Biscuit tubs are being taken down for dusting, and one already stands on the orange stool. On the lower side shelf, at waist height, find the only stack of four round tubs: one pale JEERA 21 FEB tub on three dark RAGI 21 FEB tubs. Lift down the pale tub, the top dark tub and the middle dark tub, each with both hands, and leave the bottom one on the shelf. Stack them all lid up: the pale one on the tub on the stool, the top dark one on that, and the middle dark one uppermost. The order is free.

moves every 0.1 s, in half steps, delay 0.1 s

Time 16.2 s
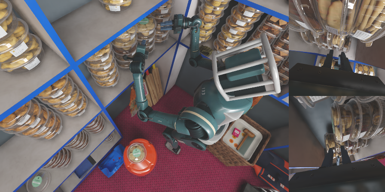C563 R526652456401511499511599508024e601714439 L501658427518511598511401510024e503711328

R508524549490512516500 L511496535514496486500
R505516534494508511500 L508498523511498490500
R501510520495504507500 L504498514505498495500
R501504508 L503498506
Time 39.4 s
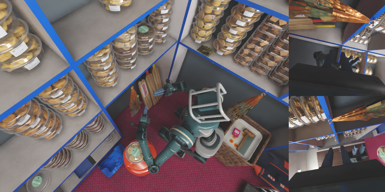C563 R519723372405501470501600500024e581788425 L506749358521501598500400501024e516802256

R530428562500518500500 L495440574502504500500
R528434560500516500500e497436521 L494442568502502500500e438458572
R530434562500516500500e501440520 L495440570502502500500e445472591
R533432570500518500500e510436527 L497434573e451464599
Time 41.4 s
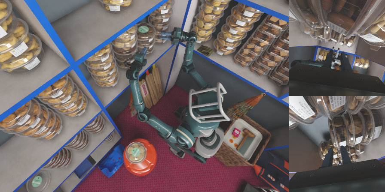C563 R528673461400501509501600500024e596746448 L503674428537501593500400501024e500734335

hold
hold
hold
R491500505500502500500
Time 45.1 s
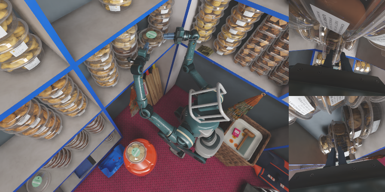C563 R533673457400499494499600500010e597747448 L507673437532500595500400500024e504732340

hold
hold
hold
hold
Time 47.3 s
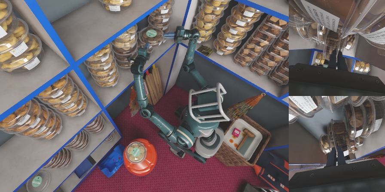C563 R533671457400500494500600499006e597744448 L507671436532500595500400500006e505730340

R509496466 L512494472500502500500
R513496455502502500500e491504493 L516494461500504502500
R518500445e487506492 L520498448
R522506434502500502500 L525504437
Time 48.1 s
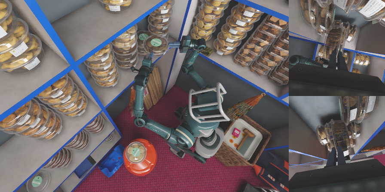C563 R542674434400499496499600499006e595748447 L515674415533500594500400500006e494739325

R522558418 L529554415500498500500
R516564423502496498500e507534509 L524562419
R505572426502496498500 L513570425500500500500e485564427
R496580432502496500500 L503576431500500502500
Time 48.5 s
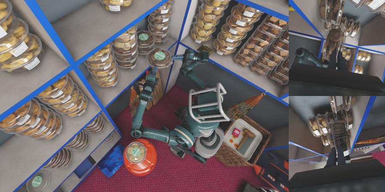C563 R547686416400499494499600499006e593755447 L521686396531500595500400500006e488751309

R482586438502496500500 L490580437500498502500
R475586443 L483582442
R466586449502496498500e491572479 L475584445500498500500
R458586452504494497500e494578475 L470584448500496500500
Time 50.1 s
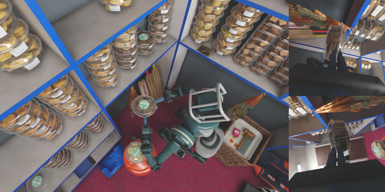C563 R519742360410499457500600499006e589802423 L502742331495501600500400501006e525812259

R452574439502482500500 L470572434500482500500
R453576443504484499500 L470576440500484500500
R455578446504486499500 L471580444500486498500
R459580446502486500500 L473580443500486498500
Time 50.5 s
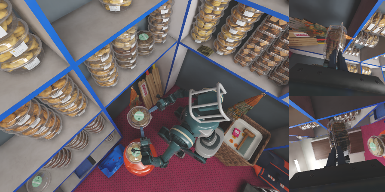C563 R508758346416499445500600499006e592810416 L495758316482500598500400500006e541824265

R463582443502488502500 L479582441500486500500
R468582440502488502500 L482582438500488500500
R474578437502488500500 L488578437500488500500
R478574437504488499500 L494574434500486500500
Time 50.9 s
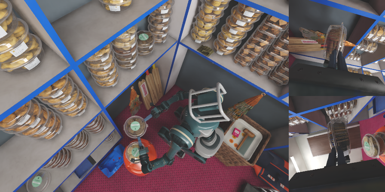C563 R500776334422499437500600498006e592813412 L490776303472500596500400500006e554829270

R484568436504486501500 L500568433500486500500
R488564437502488502500 L504562435500488500500
R492556438502488500500 L508556436500488500500
R495550440504488499500 L511550438500486500500
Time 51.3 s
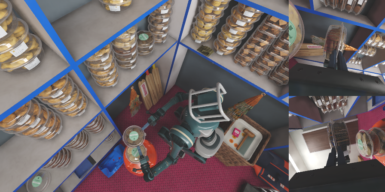C563 R496791320429499430500600498006e589812408 L489791288463500593500400500006e563831272

R495542442504486501500 L513542439500486500500
R497538442502486502500 L515536441500486500500
R498530448502486502500 L518528447500486500500
R499524452502488502500 L519522451500486500500
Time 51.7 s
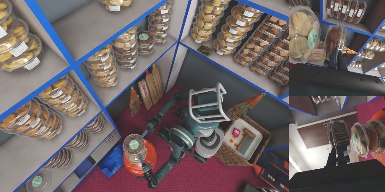C563 R495801306437499423501600498006e581804405 L492801274453500588500400500006e569831272

R498516464504490501500 L515514463500490500500
R497508478504494501500 L508506476500492500500
R496504490 L506500489
R497502496502500502500
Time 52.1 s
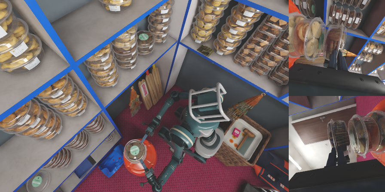C563 R495805298444499417501600499006e573794402 L494805266446500584500400500006e573830272

hold
L500498500
hold
R498508500 L500508500
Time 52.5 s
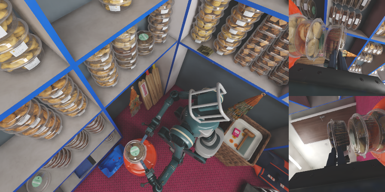C563 R495805297444500417501600499006e572793402 L494805265445500583500400500006e573830271

R498520500 L500518500
R498524498 L500522498
R498520498 L500520498
R498516500 L500514500
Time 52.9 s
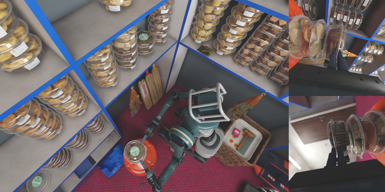C563 R495808297444500417501600499006e572794401 L494809265445500584500400500006e573830272

R500512500 L500510500
R500508500 L502506500
R498506500502502502518 L502506500500500500518
R498504500
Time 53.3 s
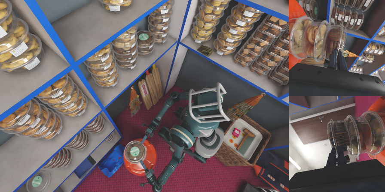C563 R495811297444499417501600499006e573794400 L494811265445500584500400500006e573831273

L500502500
R500500500500500500500
hold
hold
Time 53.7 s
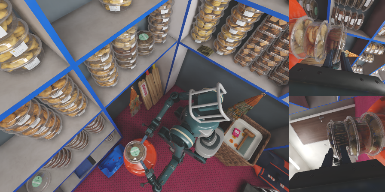C563 R495811297443500418500600500024e573795399 L494812265445500584500400500024e574831273

R503498506 L503500495
R508498511 L506498489
R515498518 L513496480e515492479
R518498524 L516496475e526486470
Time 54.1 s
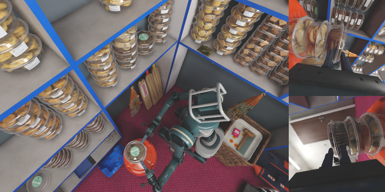C563 R496811298443500418500600500024e574795401 L495812264445500584500400500024e574830272

R514498522 L513498480e519488477
R510498513 L508500487
R505498505 L505500493
hold
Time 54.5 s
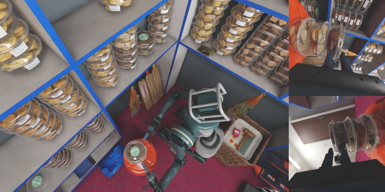C563 R499811303443500418500600500024e576798406 L498811260445500584500400500024e578828268

R500500500
L500500500
L500498500
R500490500e500490500 L500490500e500490498
R500474500e500474500 L500474500e500472500
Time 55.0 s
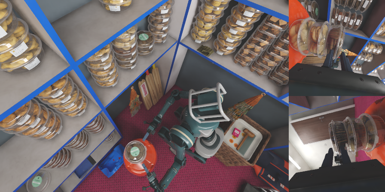C563 R499811303443500418500600500024e576798406 L498811259445500584500400500024e578828268

R500460500e500460500 L500460500e500460500
R500452500e500458500 L500452500e500456498
R500448500e500458502 L500448500e499458496
R500456500e500460500 L500456500e500460498
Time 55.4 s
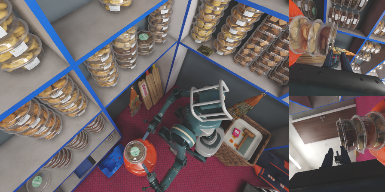C563 R499801303443500418500600500024e576790407 L498801259445500584500400500024e578821267

R500464500e500460498 L500466500e500460500
R500476500e499464496 L500476500e501464504
hold
hold
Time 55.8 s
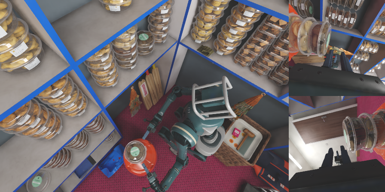C563 R499794303443500418500600500024e576781407 L498794259445500584500400500024e578812267

hold
hold
hold
R503492508500502500500 L501492506
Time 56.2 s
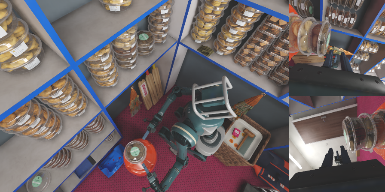C563 R499794303443500418500600500024e576781406 L498795259445500584500400500024e578811267

R507484517500504500500 L500480514500502500500
R511474531500508500500 L500466528500504500500
R515462544500512500500 L500454540500506500500
R517448556500516500500 L502444554502508500500
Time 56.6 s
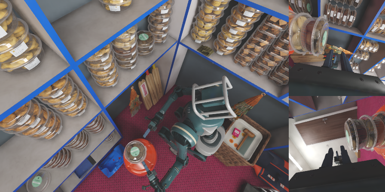C563 R501790308439500420500600500024e581786409 L498789264447500585500400500024e578812268

R516440564500518500500 L502438564502512500500
R517432570500518502500 L501436573500514500500
R519424570498516502500 L502436579500516500500
R520418566498516500500 L505438582500518500500
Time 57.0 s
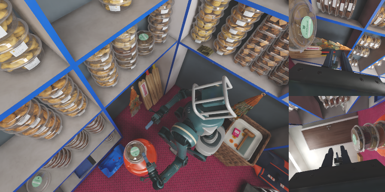C563 R505776323430500429500600500024e595799411 L499775279455501589499400500024e577812268

R520416562500516500500 L505442582500520502500
R521414559500514500500 L504444580502520502500
R523414559500514500500 L502444581502520500500
R523412557500514500500 L502444581500520500500
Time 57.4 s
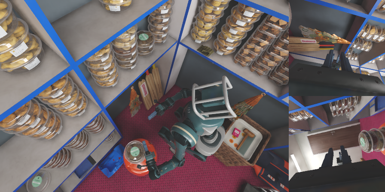C563 R510757337422500438500600500024e598801413 L500762297469500595500400500024e570812267

R521412555500514500500 L504446580500520500500
R521412557498516500500 L504446580502520500500
R521412557498516502500 L505446582502518500500
R519412558500518502500 L503448583500518502500
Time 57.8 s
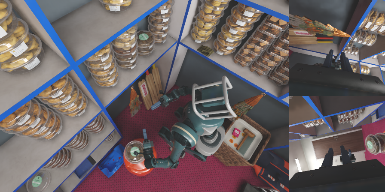C563 R515738350415500447500600499024e594796416 L501750315484500599499400500024e557810263

R517412560500520500500 L502450581500518502500
R516412562500522500500 L502450581502518500500
R514412565500524500500 L503450583502516500500
R514414565500526500500e464430518 L501450583502516500500
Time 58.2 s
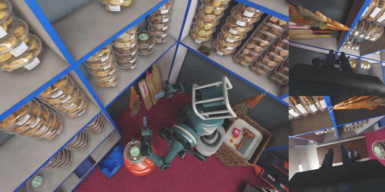C563 R519718364408500461500600500024e586784421 L502739334499500600500400500024e540805260

R516414566500526502500e468428517 L501450583502516500500
R519416568500526502500e475424522 L501452585500514502500
R521418572500526500500e482422525 L499452585500514502500
R527422573500524500500 L501452587502514500500
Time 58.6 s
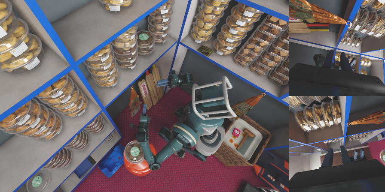C563 R523700379402500479500600500024e579768426 L503728353511501599500400501024e520792260

R534428574500522500500 L502452589502512500500
R540434577500518500500e521432547 L502452589502510500500
R544442578500512500500e539442559 L499452587502508500500
R547454584e542464550 L500452589502508500500
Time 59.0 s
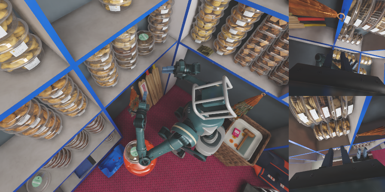C563 R531684396400500494500600500024e580751434 L504718372520500598499400500024e503777267

R546468588e541488540 L500452589502508500500
R537482593500496500500e542516538 L502454589500506500500
R527496597500490500500e541528530 L501456585500504500500
R511510599500488500500e536538521 L499458583500504500500
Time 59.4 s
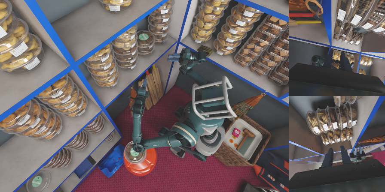C563 R540678416400500493500600500024e590748444 L504708391525500597500400501024e492768288

R497516600500488500500e533542517 L498462581502504500500
R485522599e528536512 L500462579
R475524599500500500500e519528507 L500460579500502500500
R466526596500508500500e515524504 L498460581
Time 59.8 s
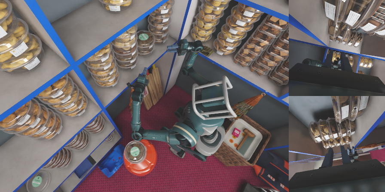C563 R539682438401500486500600500024e597756448 L504700409528500596500400500024e490761307

R462526595500514500500e510516502 L499462583
R464522582500516502500 L499464573
R468518568500516502500 L499472561500502500500
R475512546500514500500 L499480543
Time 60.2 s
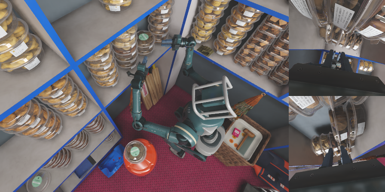C563 R531688458400500496500600500024e600760448 L504691426528500596500400500024e492751324

R484506529500510500500 L500488526
R494502513 L500494512
hold
hold
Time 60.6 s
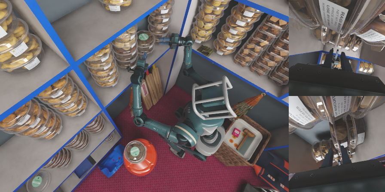C563 R528689463400500501500600500024e601761449 L504689431529500596500400501024e494747330

hold
hold
R490502504500502498500
R481504509
R470504515500506500500
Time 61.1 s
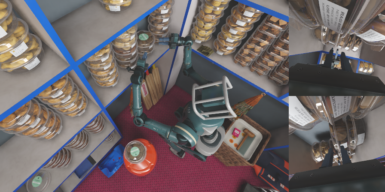C563 R527689464400500502500600500024e600760449 L504689431529500596500400500024e494747330

R463504522500508500500e482494491
R467504519500506500500
R476504514500504500500
R485504508500504500500
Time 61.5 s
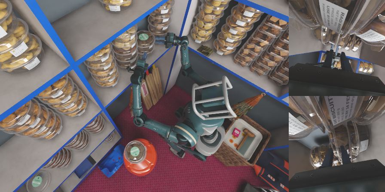C563 R519690468400501506501600500024e598759447 L504689431529500596500400500024e494747330

R489502506
hold
hold
hold
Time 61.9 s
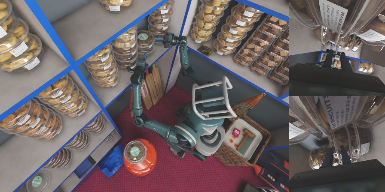C563 R518691469400501508501600500024e597759447 L504689431529500596500400500024e494747330

R500500500500500500476
hold
hold
hold
hold
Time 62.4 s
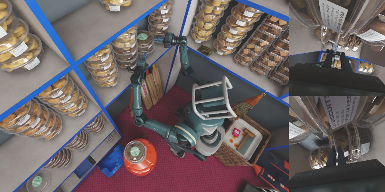C563 R518691469400500508500600500006e597759447 L504689431529500596500400500024e494747330

hold
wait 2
R504502497502498500500 L501500506
R509502493502496500500 L504500512
R520500487502492500500 L506500513502498500500
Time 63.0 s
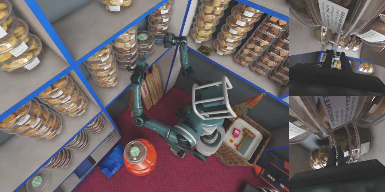C563 R518691469400500507500600499006e597759447 L504689431529500596500400500024e494747330

R529500481502490500500 L506500511
R537498478502488500500e509504505 L504502514
R540498473502486500500e509508503 L504502514
R536498470502488500500 L504502512
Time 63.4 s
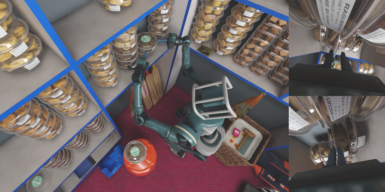C563 R525690464400500499500600499006e599760448 L505689434528499596500400500024e495747332

R530496471502490500500 L506500511
R521496481500494500500 L506500513
R512498488500496500500 L506502513
R505498493 L504502510500498500500
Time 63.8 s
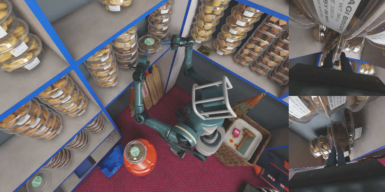C563 R531690459400501493501600500006e601761449 L507690437528499596500400500024e496746334

L501500506
hold
hold
L503500504500500500476
hold
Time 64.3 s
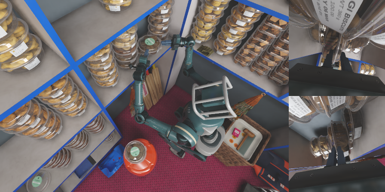C563 R531690459400501494501600500006e601762449 L507690438527500596500400500024e496746334

L502500502
hold
hold
hold
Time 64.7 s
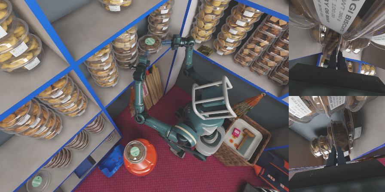C563 R531690459400501494501600499006e601761449 L507690438527500596500400500006e496746334

hold
R497494492 L504494501
R499490492 L506490499
R498488490 L506486499
R498490490 L506488499
